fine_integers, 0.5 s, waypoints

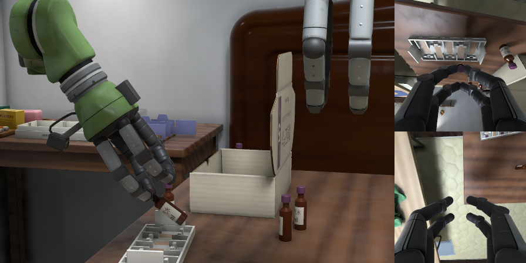R 632 -269 230, 0 0 -100, 0 100 0, 23, tips 18 -20 147, 18 19 146, -18 19 146, -18 -20 146. L 391 -75 88, 58 8 -81, -14 99 0, 7, tips 18 12 146, 18 -11 146, -18 -5 144, -18 5 144. Base. Camera 661 -846 286, -26 95 -16, 96 27 0
63234,-26885,23008,-5,-31399,-25,2336,1842,-2001,14660,1842,1935,14625,-1842,1935,14625,-1842,-1992,14623,39067,-7480,8789,-1716,25138,594,697,1843,1186,14595,1842,-1111,14594,-1842,-550,14380,-1842,546,14378,0,0,0

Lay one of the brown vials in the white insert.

63234,-26858,23025,-5,-31406,-14,2382,1842,-2020,14665,1842,1969,14635,-1842,1969,14635,-1842,-2026,14633,38898,-7433,7555,-1719,25138,596,0,1843,-155,14006,1842,754,13726,-1842,785,13730,-1842,-787,13729,-8,-19,1
